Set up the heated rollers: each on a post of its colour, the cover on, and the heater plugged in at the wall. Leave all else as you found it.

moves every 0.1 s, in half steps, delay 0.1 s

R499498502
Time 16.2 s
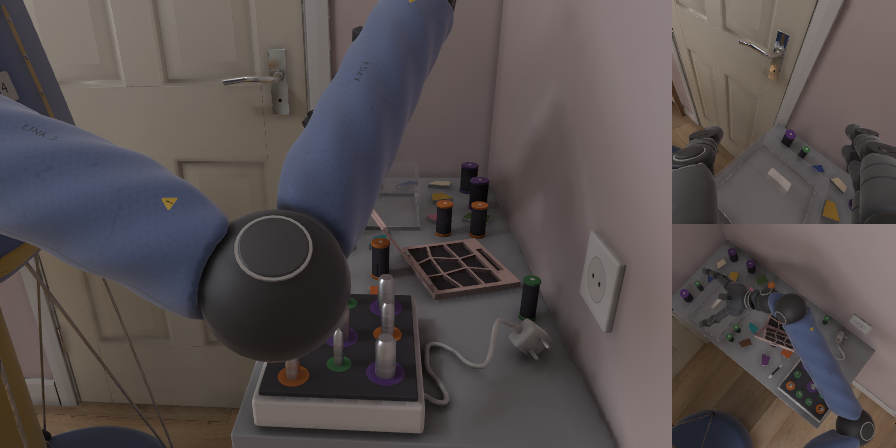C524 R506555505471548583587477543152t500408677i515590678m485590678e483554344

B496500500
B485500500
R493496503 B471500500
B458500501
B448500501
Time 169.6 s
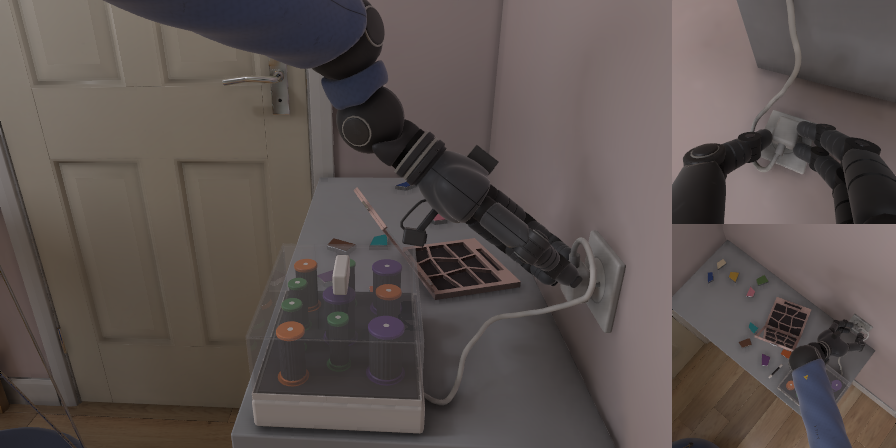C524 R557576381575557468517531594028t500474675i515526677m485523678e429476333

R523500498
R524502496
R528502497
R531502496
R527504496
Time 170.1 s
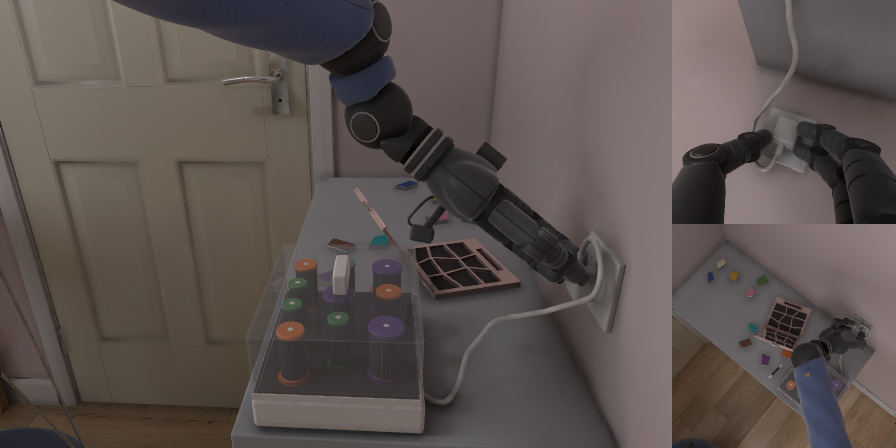C524 R559575381575558468516531594028t500473675i515525676m485522678e430477334

hold
hold
R509506497e502504504
R503506499t500529488i500480493m500478491
R503506499t500510497i500493498m500492498
R503506499t500499500i500501500m500501500
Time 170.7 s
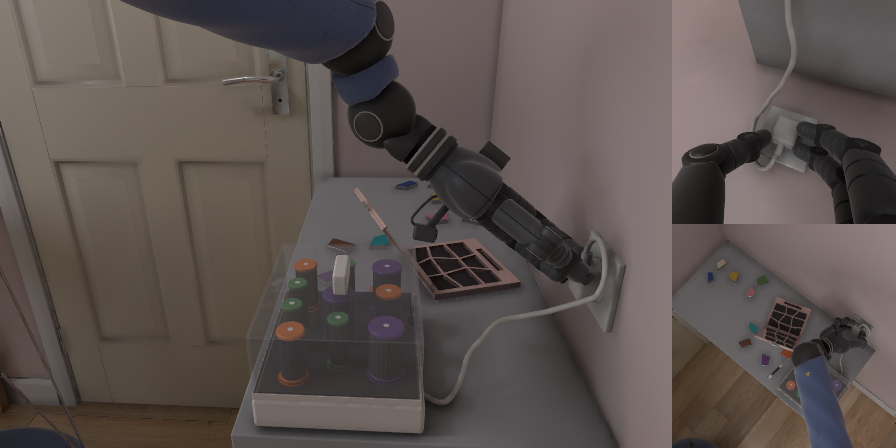C524 R559575381575558468517531594029t500472675i515525676m485522678e430476335

Rt500498500i500503500m500502500
Rt500498500i500504501m500503500
Rt500497500i500505501m500504500
Rt500490500i500511501m500517500
Rt500488501i500510501m500520501
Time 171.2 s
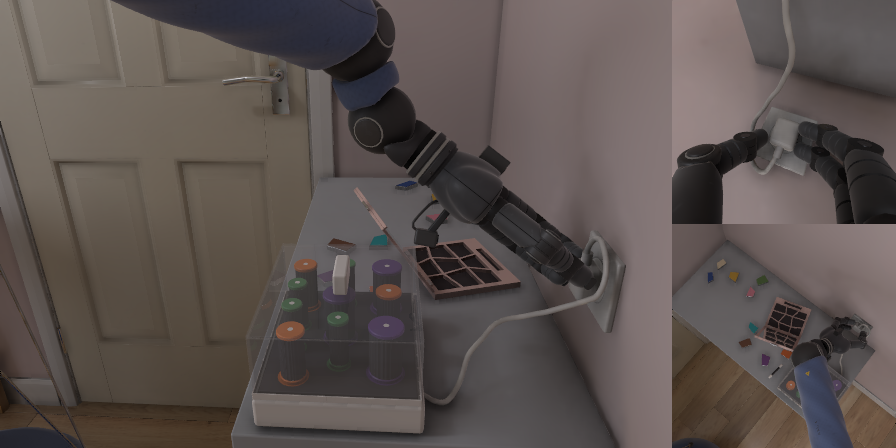C524 R560576381576557468517531594037t500467676i515529677m485524677e430476334

Rt500494501m500520501
Rt500500501m500516502
R498496503m500513501
R481496504t500501500
R460496507m500507501
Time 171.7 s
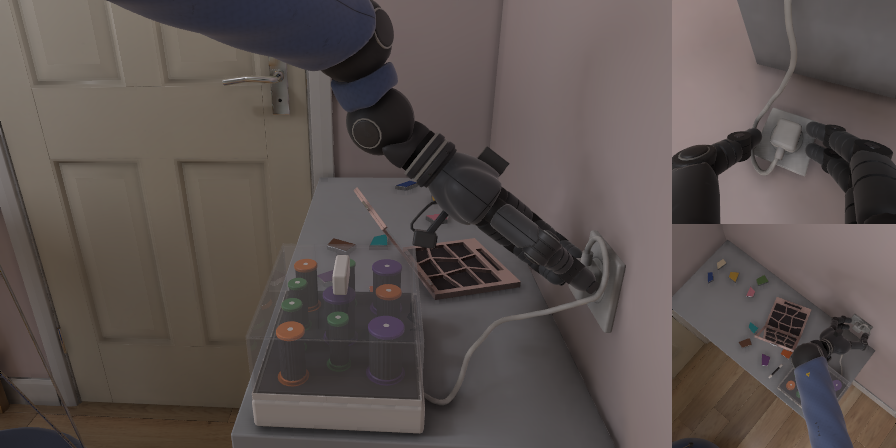C524 R559576381576557468517531594059t500460677i515538678m485545678e429476334

R440486508m500495501e485490478
R431472510m500491500e481478478
R431458510m500491500e480472480
R437450509e479470481
R444444509e478466486
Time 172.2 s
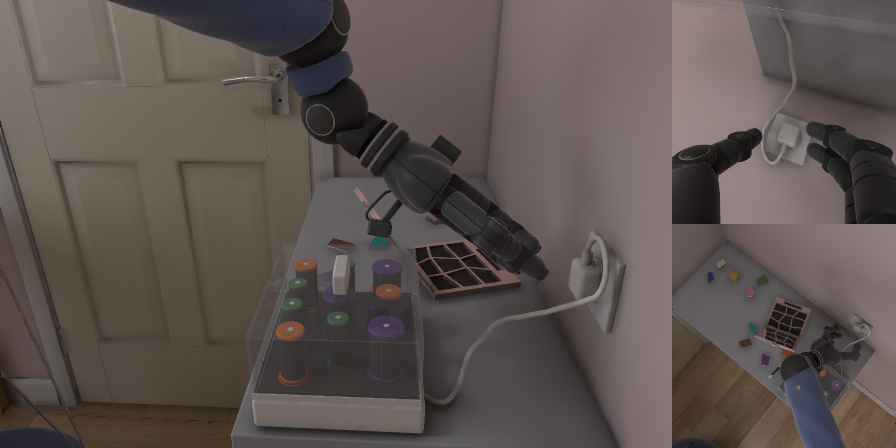C524 R544570383576556468517531594056t500460677i515538678m485540678e424469328

R450448508
R458454506
R468464505
R481480504
R492492504
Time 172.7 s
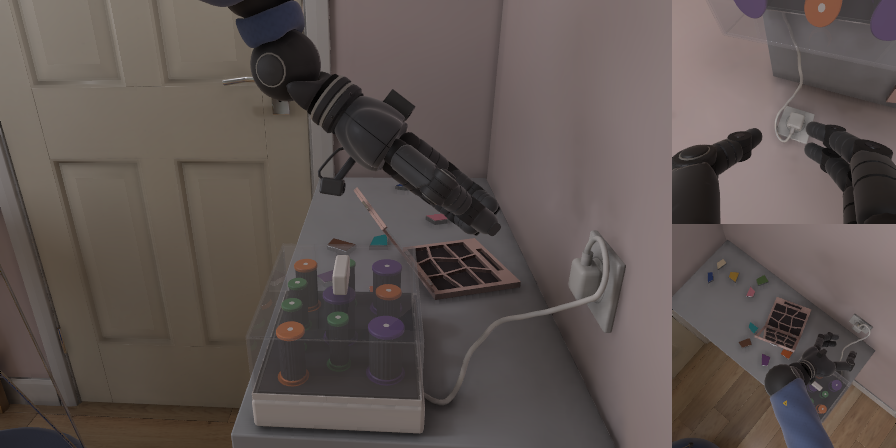C524 R533559384576557468517531594056t500460677i515538678m485539678e420463325

hold
hold
hold
hold
hold
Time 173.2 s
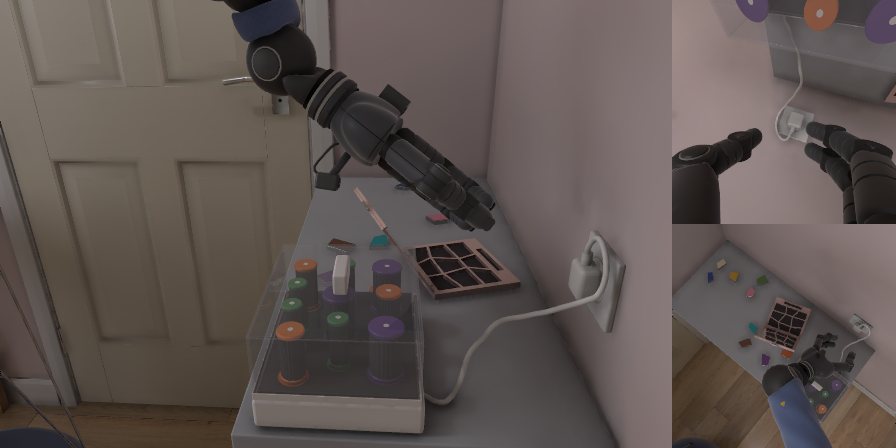C524 R532559384576557467517531594056t500460677i515538678m485539678e420463326

R498496503
hold
hold
hold
hold
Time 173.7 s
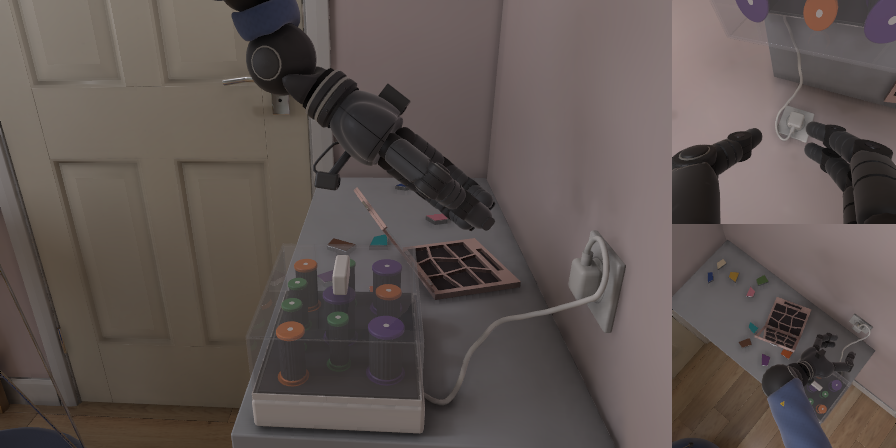C524 R532559384576557467517531594056t500460677i515538678m485539678e420463326

done
